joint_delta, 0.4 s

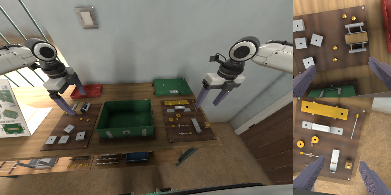R joints 101 66 -98 106 95 -91 40, 436 -338 951, 0 0 -100, 0 -100 0, 84. L joints 96 49 -95 85 92 -92 124, 522 314 941, 0 5 -100, 100 -4 0, 128. Torso joints 350. Base. Head -6 46. Camera 150 -8 1321, 69 -7 -72, -10 -99 0

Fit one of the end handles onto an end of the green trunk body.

R500500500498501500499500 L489484500468495508484500 B500500500
